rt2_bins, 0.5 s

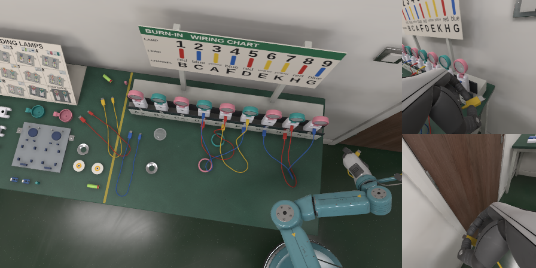R 646 -130 252, 57 50 -65, 30 -86 -40, 2, tips 18 34 106, 18 57 108, 6 44 67. L 569 112 217, 47 -36 -81, -60 -80 1, 5, tips 18 -32 106, 18 -60 108, 7 -44 68. Base. Camera 290 642 1357, 24 3 -97, 14 -99 1

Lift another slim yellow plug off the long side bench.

0 120 174 104 229 135 120 255 128 128 128 128 128 128 128 128 128 139 198 42 135 131 205 247 128 128 128 128 128 128 128 128 128 128 128 128
